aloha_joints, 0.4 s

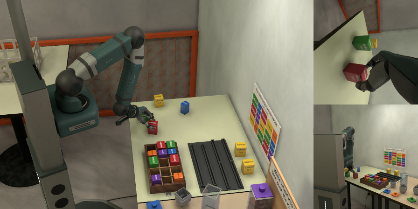R joints -10 66 136 -75 -56, 453 53 62, 52 -41 -75, 62 78 0, 31, tips 15 15 124, 15 78 125, 6 44 74. Torso joints 747. Base. Camera -216 -1348 1356, 36 71 -60, 89 -46 -2
[-0.182, 1.160, 2.366, -1.313, -0.970, 0.32, 0.015, 0.015, 0.124, 0.015, 0.078, 0.125, 0.006, 0.044, 0.074, 0.747, 0.000, 0.000, 0.000]

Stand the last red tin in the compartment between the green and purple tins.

[-0.183, 1.159, 2.367, -1.312, -0.970, 0.21, 0.015, 0.023, 0.124, 0.015, 0.071, 0.125, 0.006, 0.044, 0.074, 0.747, 0.000, 0.000, 0.000]
